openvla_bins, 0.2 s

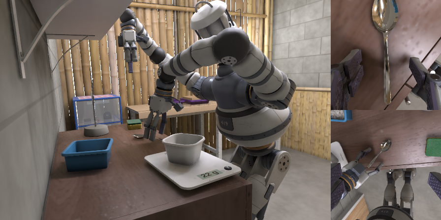R -143 -177 913, 9 98 -15, -17 17 97, 120. L -36 87 830, -18 94 28, 51 -15 85, 73. Camera 245, -4 -99 -16

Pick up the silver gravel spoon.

128 128 128 128 128 128 255 128 133 129 128 128 128 86
